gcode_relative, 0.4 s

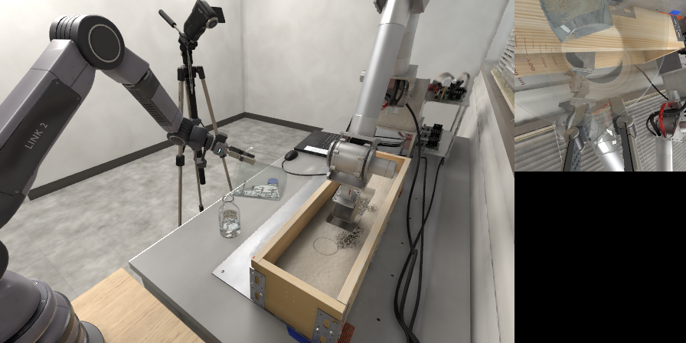R 566 -43 274, 59 -69 -43, 76 65 0, 20. Camera 53 -446 593, 71 51 -49, 59 -81 0

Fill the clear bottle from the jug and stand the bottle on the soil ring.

G91 G1 X7.9 Y-9.1 Z-5.2 A4.1 B3.6 C0.1 S0.6
